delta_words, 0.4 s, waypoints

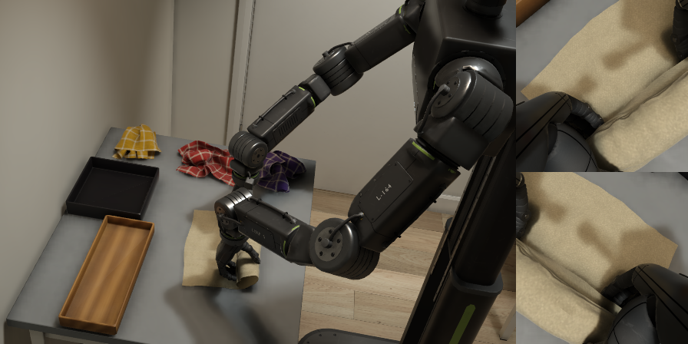R 100 1078 1127, 61 77 -20, -77 63 9, 41, tips 12 12 104, 17 66 105, 4 67 105, -11 67 103, -23 62 92. L 87 1079 992, 64 77 4, 77 -63 -9, 42, tips 13 -11 104, 18 -66 105, 4 -66 105, -11 -66 102, -24 -62 92. Base. Camera 1111, 7 63 77, 99 -11 0

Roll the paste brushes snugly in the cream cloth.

R right 5 up 4 near 1 tipnear 1 cw 1 tipright 12 close 15t502514498i500493499m500496499r500497500l500500500 L right 4 up 4 away 1 tipnear 1 cw 1 tipright 12 close 15t500487498i500507499m500505499r500501500l500500500 B500500500
